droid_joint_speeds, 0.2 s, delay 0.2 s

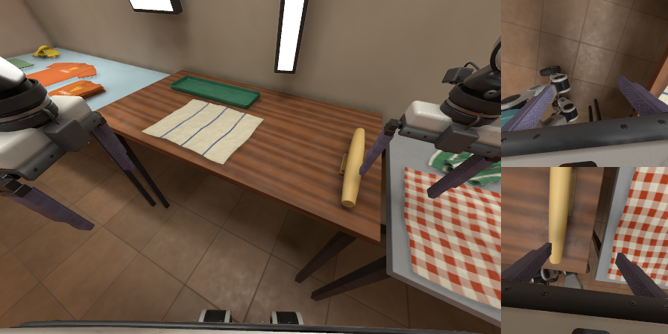R joints 86 68 -69 113 -84 107 -108, 398 -328 104, 0 0 -100, -44 -90 0, 128. L joints 93 69 -69 126 105 -108 -34, 338 290 128, 0 0 -100, 100 -6 0, 128. Torso joints 300. Base. Head 1 48. Camera 149 2 417, 67 1 -74, 2 -100 0

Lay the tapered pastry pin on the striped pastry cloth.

[0.32, -0.55, -0.44, -0.92, -0.14, -0.16, -0.36, 0.31, -0.06, 0.00, 0.05, 0.02, -0.02, 0.00, 0.00, 0.00, 0.008, 0.000, 0.000, 0.00, 0.00, 0.00]
